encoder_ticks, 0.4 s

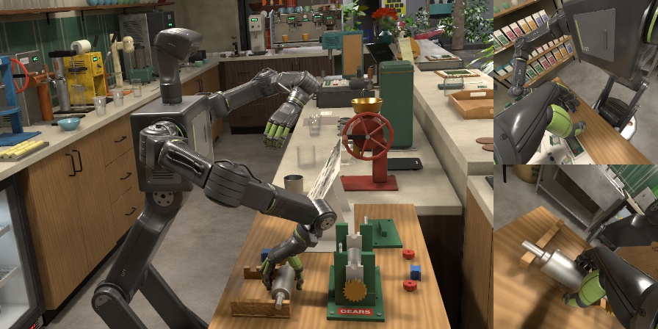R joints 82 45 -112 87 -70 90 38, 372 -284 35, 0 -1 -100, -100 0 0, 65, tips 15 7 124, 21 86 125, 4 87 125, -13 87 121, -27 88 110. L joints 105 50 -93 110 144 -83 -46, 303 131 322, -32 8 -95, 36 93 -4, 33, tips 15 -22 124, 21 -70 125, 4 -71 125, -13 -71 122, -27 -73 109. Torso joints 452. Base. Camera 556 -1584 767, -19 94 -28, 98 17 -7
2982,2562,770,3035,1248,3077,2477,65,15,7,124,21,86,125,4,87,125,-13,87,121,-27,88,110,3246,2620,995,3302,3681,1109,1526,33,15,-22,124,21,-70,125,4,-71,125,-13,-71,122,-27,-73,109,452,0,0,2048

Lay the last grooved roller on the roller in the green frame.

2981,2561,770,3035,1247,3074,2478,56,15,12,124,21,81,125,4,82,125,-13,82,121,-28,86,110,3246,2620,995,3302,3681,1109,1526,40,15,-18,124,21,-74,125,4,-75,125,-12,-75,122,-27,-77,109,452,0,0,2048
